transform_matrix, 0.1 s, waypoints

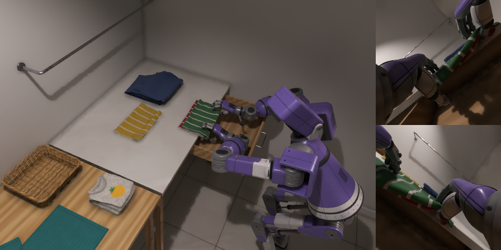R 639 -201 833, 76 7 -64, 62 20 76, 21, tips 15 30 123, 21 65 125, 4 67 125, -13 64 122. L 598 -39 800, 76 7 -64, -65 8 -76, 85, tips 15 3 124, 21 -97 125, 4 -97 125, -12 -98 122. Base. Camera 125 1119 2032, 34 -64 -69, -86 -51 5
right matrix: -0.184 0.621 0.762 0.639 0.977 0.201 0.073 -0.201 -0.108 0.758 -0.643 0.833; gripper: 0.021; thumb: 0.015 0.030 0.123; index: 0.021 0.065 0.125; middle: 0.004 0.067 0.125; ring: -0.013 0.064 0.122
left matrix: 0.007 -0.645 0.764 0.598 -0.995 0.075 0.072 -0.039 -0.104 -0.760 -0.641 0.800; gripper: 0.085; thumb: 0.015 0.003 0.124; index: 0.021 -0.097 0.125; middle: 0.004 -0.097 0.125; ring: -0.012 -0.098 0.122
base: 0.000 0.000 0.000

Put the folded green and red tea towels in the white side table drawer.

right matrix: -0.186 0.625 0.758 0.638 0.977 0.202 0.072 -0.201 -0.108 0.754 -0.648 0.832; gripper: 0.017; thumb: 0.015 0.031 0.124; index: 0.021 0.061 0.125; middle: 0.004 0.062 0.125; ring: -0.013 0.060 0.122
left matrix: 0.006 -0.654 0.756 0.598 -0.995 0.073 0.071 -0.039 -0.102 -0.753 -0.651 0.800
